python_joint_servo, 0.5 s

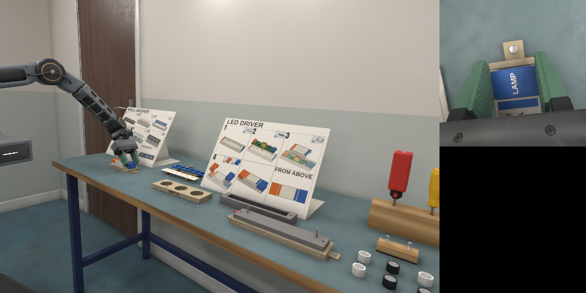R joints -71 69 67 130 -52 119, 357 504 45, 59 -15 -79, -24 -97 1, 43. Torso joints 548. Base. Camera 1188 -385 351, -40 90 -19, 91 41 5
arm.servo_j([-1.233, 1.202, 1.173, 2.272, -0.915, 2.071])
arm.gripper.move(0.043)
torso.move(0.548)
base.move(0.000, 0.000, 0.000)

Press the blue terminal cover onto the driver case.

arm.servo_j([-1.233, 1.241, 1.138, 2.274, -0.914, 2.070])
arm.gripper.move(0.034)
